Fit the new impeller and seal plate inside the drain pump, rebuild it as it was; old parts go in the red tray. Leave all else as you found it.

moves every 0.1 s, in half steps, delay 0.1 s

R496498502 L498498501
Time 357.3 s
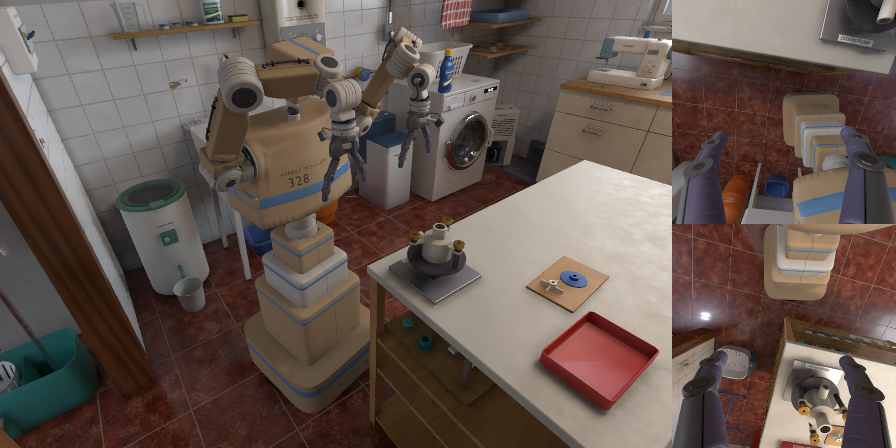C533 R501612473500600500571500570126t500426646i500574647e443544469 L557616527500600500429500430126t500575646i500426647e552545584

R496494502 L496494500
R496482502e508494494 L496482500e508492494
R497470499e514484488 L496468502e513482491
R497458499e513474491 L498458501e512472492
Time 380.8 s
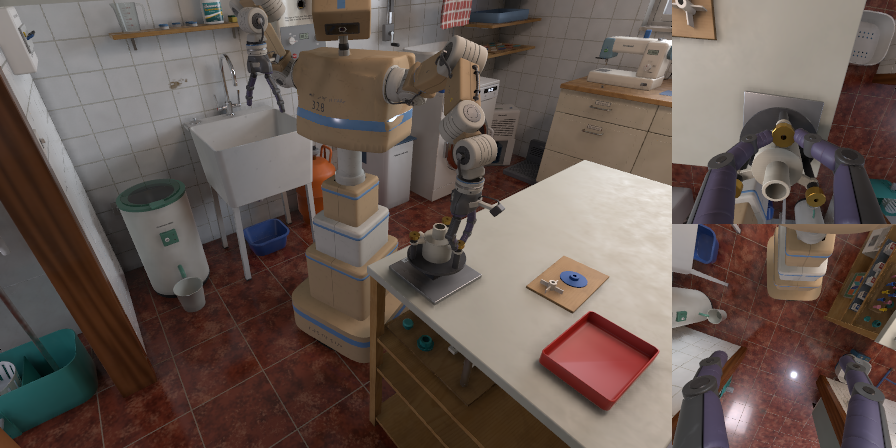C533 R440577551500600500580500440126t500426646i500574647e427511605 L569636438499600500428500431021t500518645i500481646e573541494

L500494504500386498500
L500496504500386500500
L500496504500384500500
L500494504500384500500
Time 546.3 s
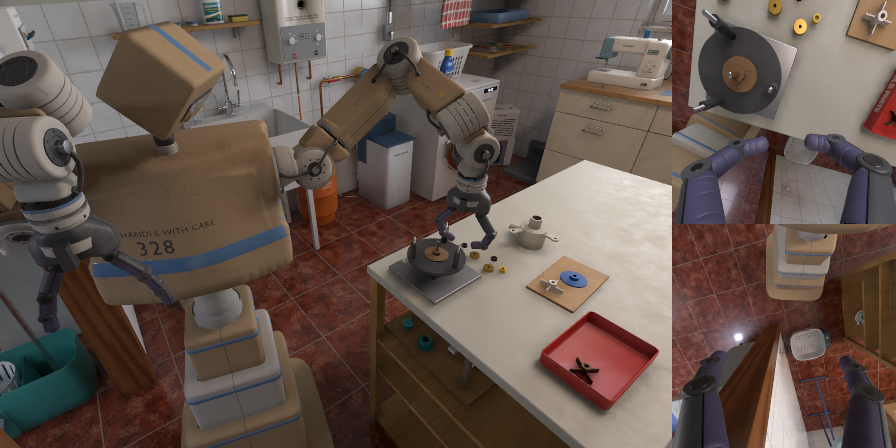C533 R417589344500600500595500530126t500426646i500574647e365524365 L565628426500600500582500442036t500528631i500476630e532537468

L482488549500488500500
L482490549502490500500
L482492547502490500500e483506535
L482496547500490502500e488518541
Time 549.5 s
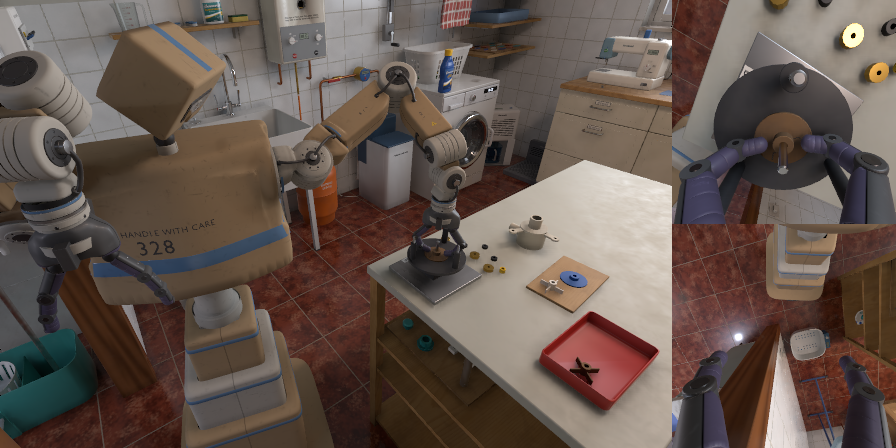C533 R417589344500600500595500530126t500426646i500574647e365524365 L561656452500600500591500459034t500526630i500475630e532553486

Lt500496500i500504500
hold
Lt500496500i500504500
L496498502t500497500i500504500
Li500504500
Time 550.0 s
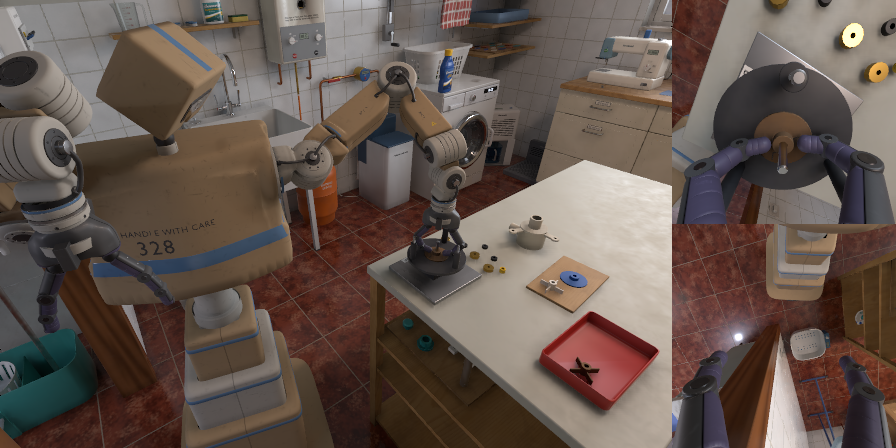C533 R417589344500600500595500530126t500426646i500574647e365524365 L561656451500600500591500459025t500522630i500479630e532553486

Lt500498501i500504501
Lt500497501i500504501
Lt500497500i500504500
Lt500496500i500499500
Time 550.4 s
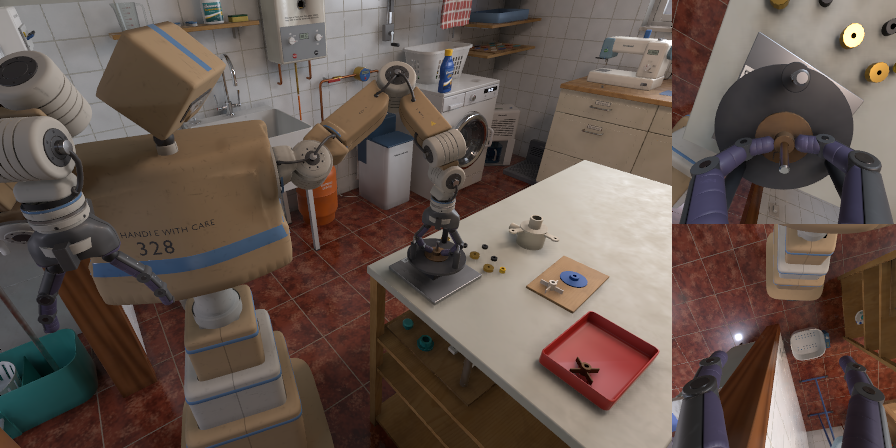C533 R417589344500600500595500530126t500426646i500574647e365524365 L560656452500600500591500459019t500519630i500483631e532553487

Lt500496497i500508496
Lt500486490i500524484
Lt500478483i500535470
L498494500t500476481i500537466
L498490500t500475481i500538466
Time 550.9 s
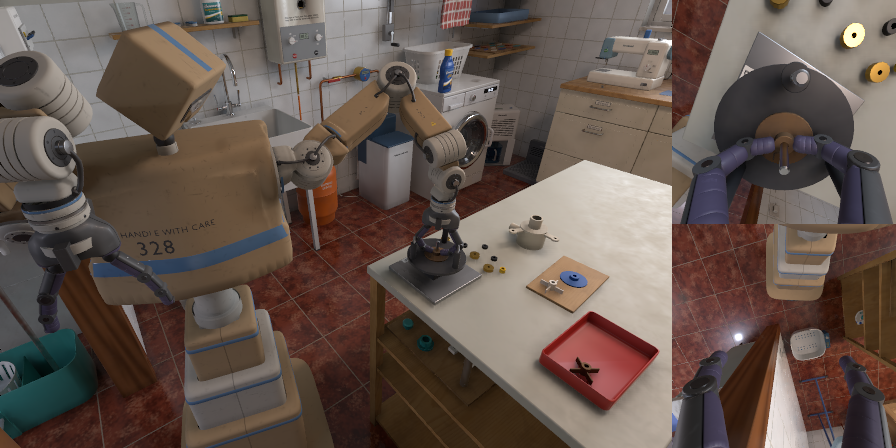C533 R417589344500600500595500530126t500426646i500574647e366524365 L560656452500600500591500459016t500516629i500484630e532553487

L498488500t500474480i500538465
L498486500t500474479i500538464
L498486500t500474478i500538462
L498486500
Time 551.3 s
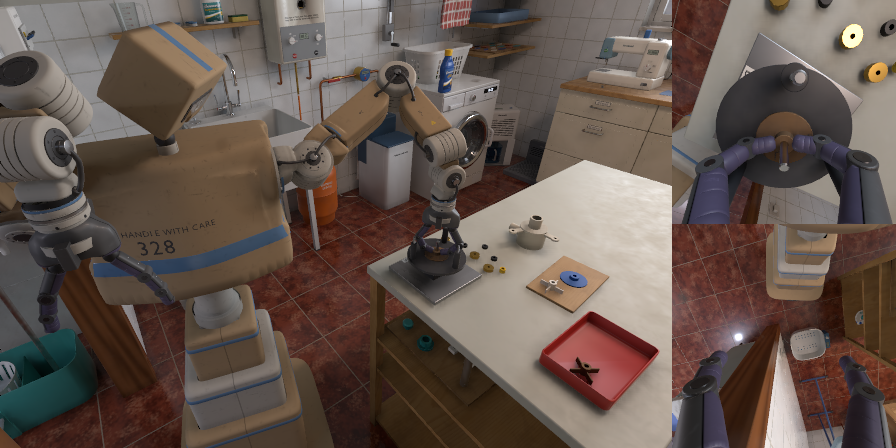C533 R417589344500600500595500530126t500426646i500574647e365524365 L560655452500600500591500459014t500516630i500485631e532553487

L498488500
L498486500
L498486500
L498486500
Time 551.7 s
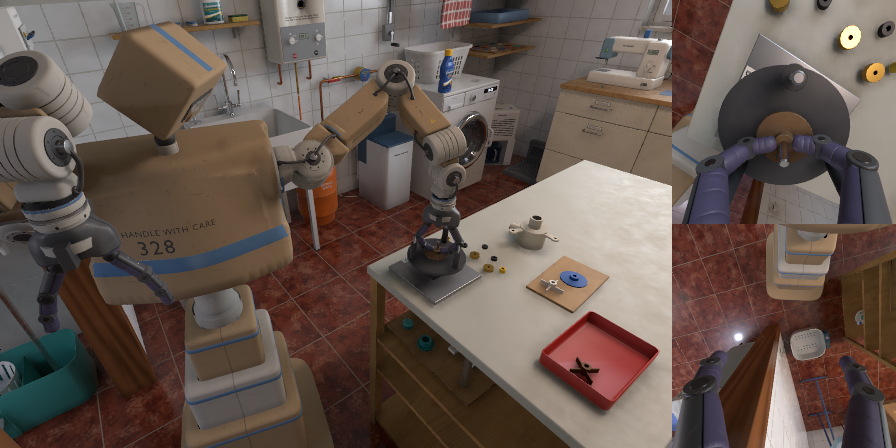C533 R417589344500600500595500530126t500426646i500574647e365524365 L560654452500600500591500459014t500516630i500485631e532552487

L498486500
L498486500
L498480500
L498478500
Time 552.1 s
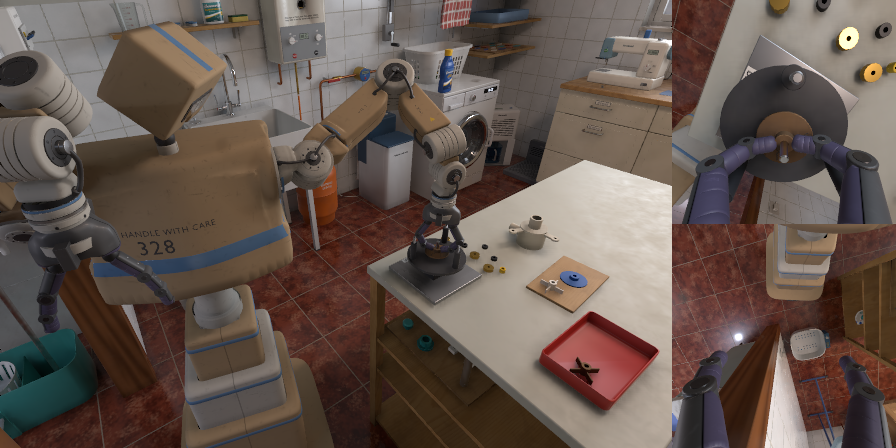C533 R417589344500600500595500530126t500426646i500574647e365524365 L560653452500600500591500459014t500516630i500485631e531552487

L498476500
L498474500
L498472500
L498472500
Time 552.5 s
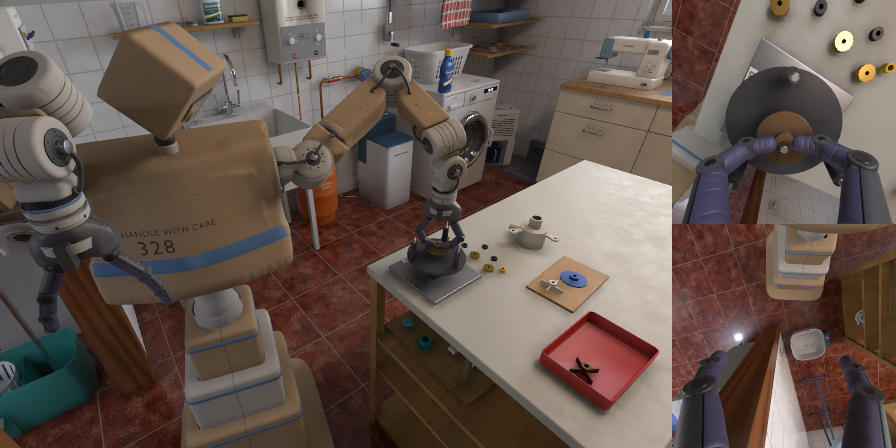C533 R417589344500600500595500530126t500426646i500574647e365524365 L560649452500600500591500459014t500516630i500485631e530550487

L498472500
L498472500
L498472500
L498472500
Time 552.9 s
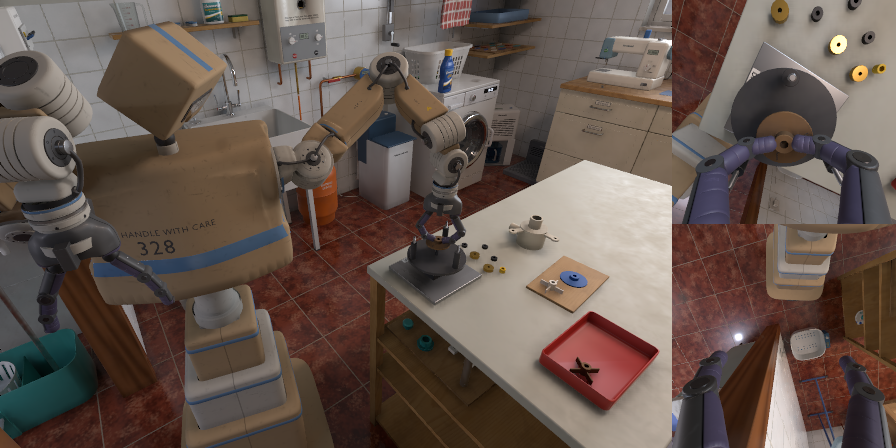C533 R417589344500600500595500530126t500426646i500574647e365524365 L561645452500600500591500459014t500516630i500485631e528548487

L498474500
L496476502
L496484502
L498486502
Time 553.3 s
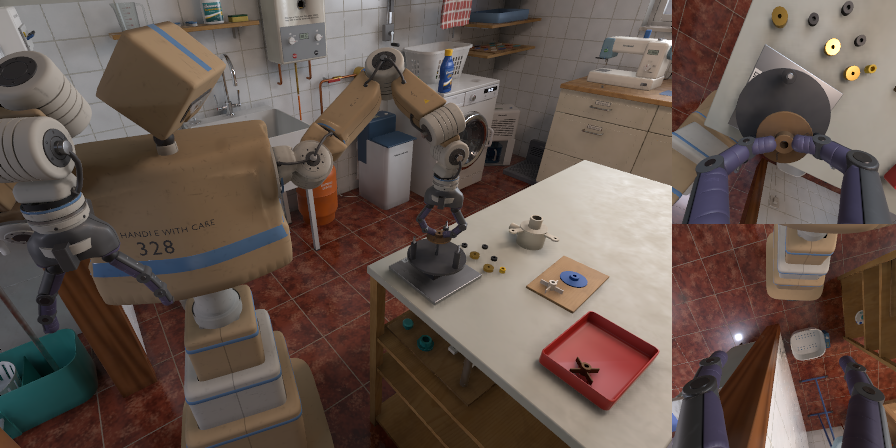C533 R417589344500600500595500530126t500426646i500574647e365524365 L560640451501600500591499459014t500516630i500485631e526545487

L498490502
hold
L496496502
hold
L498492502
